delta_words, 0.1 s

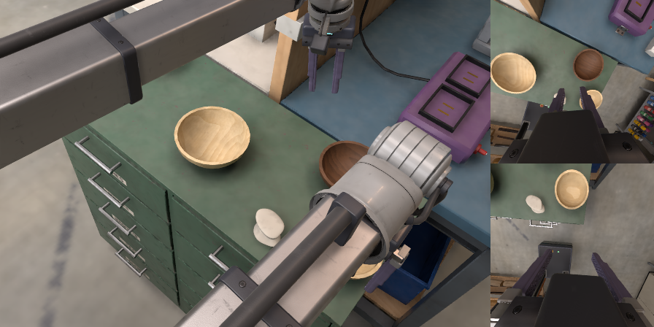R 183 571 254, 0 100 0, 77 0 -64, 80. L 190 568 601, 15 99 -3, 97 -16 -20, 30. Camera 853, 6 81 59, 100 -8 0

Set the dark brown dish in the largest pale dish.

R right 0 L right 34 up 1 near 6 ccw 5 tipright 2
